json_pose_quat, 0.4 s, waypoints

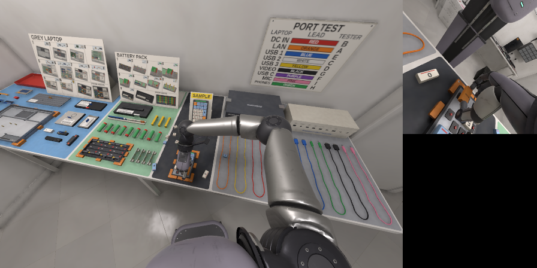R 370 19 34, 0 0 -100, -94 35 0, 20, tips 14 16 91, 14 61 92, 6 37 56, -9 35 50. Base. Head -8 52. Camera 125 -12 608, 61 -9 -79, -14 -99 0
{"arm": {"position": [0.370, 0.019, 0.034], "rotation": [0.001, 0.571, -0.821, 0.000], "gripper": 0.020, "thumb": [0.014, 0.016, 0.091], "index": [0.014, 0.061, 0.092], "middle": [0.006, 0.037, 0.056], "ring": [-0.009, 0.035, 0.050]}, "base": [0.000, 0.000, 0.000], "head": [-0.140, 0.909]}

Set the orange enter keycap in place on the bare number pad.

{"arm": {"position": [0.370, 0.019, 0.023], "rotation": [0.000, 0.575, -0.818, -0.001], "gripper": 0.005, "thumb": [0.013, 0.019, 0.090], "index": [0.014, 0.057, 0.091], "middle": [0.006, 0.038, 0.056], "ring": [-0.008, 0.034, 0.050]}}
